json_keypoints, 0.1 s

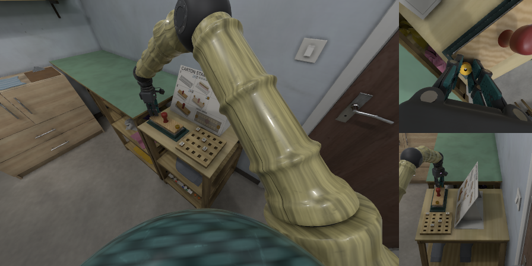R 818 215 72, 0 0 -100, -100 10 0, 22. Head -5 46. Camera 131 -7 566, 70 -6 -71, -8 -100 0
{"arm": {"points": [818.5, 215.2, 192.2, 839.2, 212.6, 72.1, 797.3, 216.6, 72.2]}, "head": [-0.083, 0.795]}

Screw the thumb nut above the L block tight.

{"arm": {"points": [818.2, 215.8, 192.8, 834.6, 213.8, 72.8, 800.7, 217.3, 72.9]}}
